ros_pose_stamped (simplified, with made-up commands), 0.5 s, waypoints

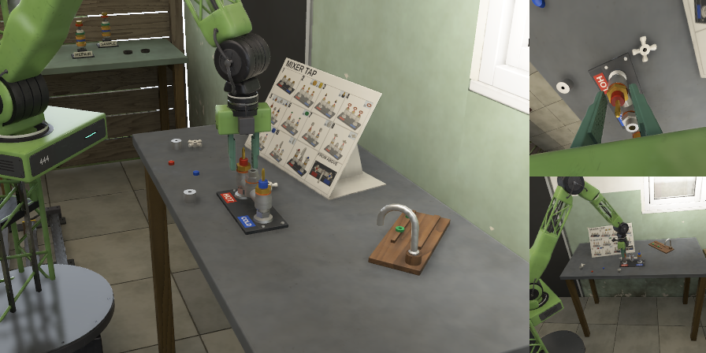R 762 -114 74, 0 0 -100, 84 54 0, 37. Base. Camera 1260 -1302 616, -32 86 -40, 93 35 0
pose: {position: {x: 0.7621, y: -0.1139, z: 0.0741}, orientation: {x: -0.479, y: -0.878, z: -0.001, w: 0.000}}
gripper: {position: 0.0373}
base: {forward: 0.0000, left: 0.0000, turn_left: 0.000}

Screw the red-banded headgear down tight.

pose: {position: {x: 0.7621, y: -0.1139, z: 0.0742}, orientation: {x: -0.475, y: -0.880, z: -0.001, w: 0.000}}
gripper: {position: 0.0203}
base: {forward: 0.0001, left: 0.0000, turn_left: 0.000}
